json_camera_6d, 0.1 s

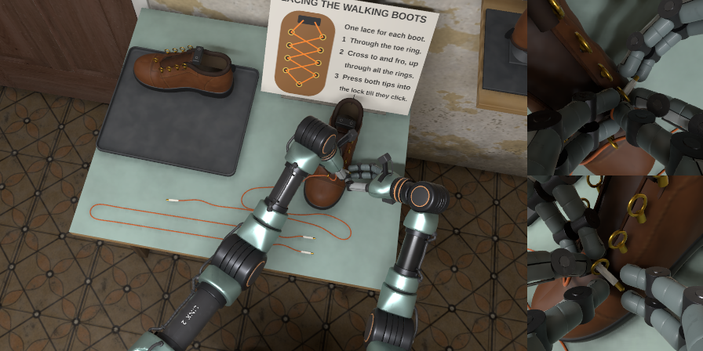R 221 -2 1402, -63 -22 75, 75 -42 51, 8, tips 0 -13 145, 12 12 146, -12 12 146. L 185 -18 1386, 31 28 91, 48 77 -41, 0, tips 0 7 147, 12 -5 148, -12 -3 148. Base. Camera 2144, 1 -36 -93
{"right": {"position": [0.221, -0.002, 1.402], "rotation": [-0.202, -0.880, -0.430, 0.754, -0.420, 0.505], "gripper": 0.008, "thumb": [0.000, -0.013, 0.145], "index": [0.012, 0.012, 0.146], "middle": [-0.012, 0.012, 0.146]}, "left": {"position": [0.185, -0.018, 1.386], "rotation": [0.817, -0.566, -0.106, 0.484, 0.775, -0.407], "gripper": 0.000, "thumb": [0.000, 0.007, 0.147], "index": [0.012, -0.005, 0.148], "middle": [-0.012, -0.003, 0.148]}, "base": [0.000, 0.000, 0.000]}

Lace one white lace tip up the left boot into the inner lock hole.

{"right": {"position": [0.222, -0.002, 1.402], "rotation": [-0.202, -0.880, -0.431, 0.754, -0.420, 0.505], "gripper": 0.007, "thumb": [0.000, -0.012, 0.145], "index": [0.012, 0.011, 0.147], "middle": [-0.012, 0.010, 0.146]}, "left": {"position": [0.185, -0.018, 1.386], "rotation": [0.817, -0.566, -0.106, 0.484, 0.775, -0.407], "gripper": 0.000, "thumb": [0.000, 0.000, 0.144], "index": [0.012, 0.001, 0.145], "middle": [-0.012, 0.003, 0.145]}, "base": [0.000, 0.000, 0.000]}
